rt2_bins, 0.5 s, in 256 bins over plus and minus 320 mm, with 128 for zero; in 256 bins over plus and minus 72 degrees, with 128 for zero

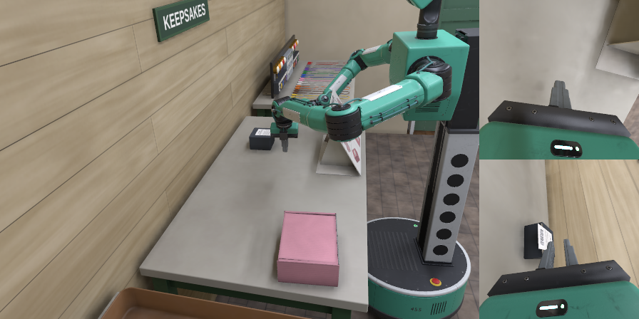R 601 -210 146, 80 58 -14, 15 3 99, 20. L 592 160 146, 0 -20 -98, -100 2 -1, 0. Base. Camera 461 1599 861, 20 -86 -46, -98 -18 -8

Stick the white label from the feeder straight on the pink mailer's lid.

0 130 128 120 128 128 127 202 128 128 128 128 128 128 254 128 128 128
